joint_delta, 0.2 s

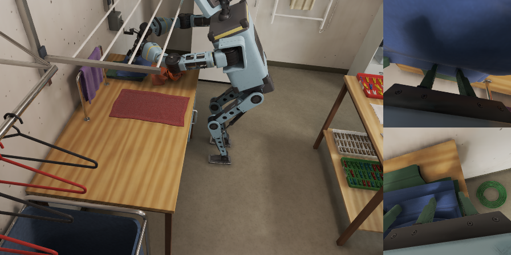R joints 108 10 -78 53 56 -70 46, 744 -101 852, 47 0 -89, -2 -100 -1, 54. L joints 103 7 -72 53 48 -66 -135, 749 63 840, 53 -7 -84, 4 100 -5, 46. Torso joints 371. Base. Camera 175 1843 1994, 4 -73 -69, -99 -11 6

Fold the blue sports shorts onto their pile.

R493498499495496508500500 L494497498493496508500500 B500500500
